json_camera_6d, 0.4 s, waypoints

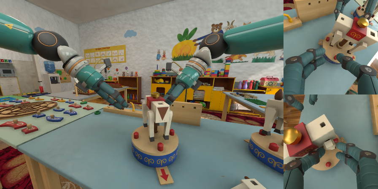R 78 40 351, -58 79 20, 27 -5 96, 23, tips 0 -21 145, 12 20 146, -12 18 146. L -66 29 329, 70 65 31, 45 -5 -89, 22, tips 0 20 145, 12 -19 146, -12 -19 147. Base. Head 6 12. Camera 249, 0 -98 -21
{"right": {"position": [0.078, 0.040, 0.351], "rotation": [-0.767, -0.616, 0.182, 0.269, -0.050, 0.962], "gripper": 0.023, "thumb": [0.000, -0.021, 0.145], "index": [0.012, 0.020, 0.146], "middle": [-0.012, 0.018, 0.146]}, "left": {"position": [-0.066, 0.029, 0.329], "rotation": [0.562, -0.761, 0.323, 0.446, -0.051, -0.894], "gripper": 0.022, "thumb": [0.000, 0.020, 0.145], "index": [0.012, -0.019, 0.146], "middle": [-0.012, -0.019, 0.147]}, "base": [0.000, 0.000, 0.000], "head": [0.111, 0.209]}

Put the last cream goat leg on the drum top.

{"right": {"position": [0.089, 0.038, 0.348], "rotation": [-0.750, -0.652, 0.114, 0.164, -0.016, 0.986], "gripper": 0.011, "thumb": [0.000, -0.013, 0.145], "index": [0.012, 0.014, 0.146], "middle": [-0.012, 0.013, 0.146]}, "left": {"position": [-0.065, 0.029, 0.329], "rotation": [0.562, -0.761, 0.323, 0.446, -0.051, -0.894], "gripper": 0.023, "thumb": [0.000, 0.020, 0.145], "index": [0.012, -0.019, 0.146], "middle": [-0.012, -0.018, 0.146]}, "base": [0.000, 0.000, 0.000], "head": [0.110, 0.209]}
